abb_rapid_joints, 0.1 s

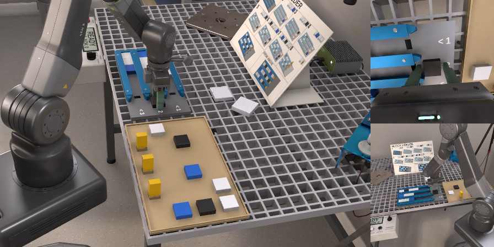R joints -16 39 103 0 38 43, 474 54 890, 0 0 -100, -45 -90 0, 52. Torso joints 482. Camera -274 -863 1771, 53 56 -63, 76 -65 6
MoveAbsJ [-16.4,38.7,103.4,-0.1,38.1,42.9], vmax, fine, tool0;
g_MoveTo 51.7;
Set_torso [481.9];

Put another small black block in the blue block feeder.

MoveAbsJ [-16.8,38.7,103.1,0.4,37.8,42.9], vmax, fine, tool0;
